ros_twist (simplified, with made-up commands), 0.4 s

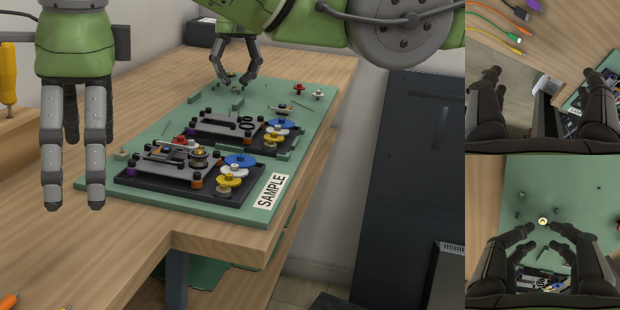R 538 -280 48, -8 15 -98, -87 -50 0, 22, tips 18 -20 146, 18 19 146, -18 19 146, -18 -19 147. L 434 403 143, 0 0 -100, 51 -86 0, 126, tips 18 74 147, 18 -74 147, -18 -74 147, -18 74 147. Base. Camera 120 814 374, 32 -86 -40, -92 -38 6

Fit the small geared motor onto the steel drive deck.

right_twist: {linear: {x: -0.001, y: 0.002, z: -0.035}, angular: {x: 0.00, y: 0.00, z: 0.00}}
right_gripper: {position: 0.023}
right_thumb: {thumb_x: 0.000, thumb_y: 0.000, thumb_z: 0.000}
right_index: {index_x: 0.000, index_y: 0.000, index_z: 0.000}
right_middle: {middle_x: 0.000, middle_y: 0.000, middle_z: 0.000}
right_ring: {ring_x: 0.000, ring_y: 0.000, ring_z: 0.000}
left_twist: {linear: {x: 0.000, y: 0.000, z: 0.000}, angular: {x: 0.00, y: 0.00, z: 0.00}}
left_gripper: {position: 0.126}
left_thumb: {thumb_x: 0.000, thumb_y: 0.000, thumb_z: 0.000}
left_index: {index_x: 0.000, index_y: 0.000, index_z: 0.000}
left_middle: {middle_x: 0.000, middle_y: 0.000, middle_z: 0.000}
left_ring: {ring_x: 0.000, ring_y: 0.000, ring_z: 0.000}
cmd_vel: {linear: {x: 0.000, y: 0.000}, angular: {z: 0.000}}
